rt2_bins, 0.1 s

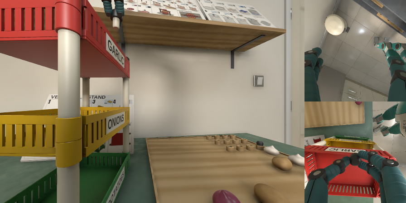R 422 -135 1275, 0 -1 -100, -86 51 -1, 13, tips 0 -17 145, 12 14 146, -12 12 146. L 234 522 1116, 0 0 -100, 0 -100 0, 126, tips 0 75 145, 12 -74 147, -12 -74 147. Base. Head -36 0. Camera 180 -53 1089, 81 -59 0, -59 -81 0

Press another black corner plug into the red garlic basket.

0 131 149 128 128 128 128 254 128 127 128 128 128 128 128 128 128 128 128 128 128 128 128 0 128 128 128 128 128 128 128 128 128 128 128 128 128 128
